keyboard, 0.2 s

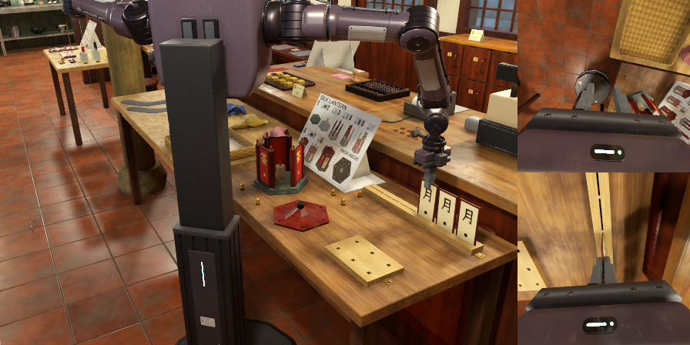R 514 683 1374, 0 100 0, 89 0 46, 2. L -356 424 1790, 1 100 0, 82 0 57, 36. Base. Camera 826, -1 41 91, 100 4 0

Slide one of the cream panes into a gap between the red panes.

R> r8 x2
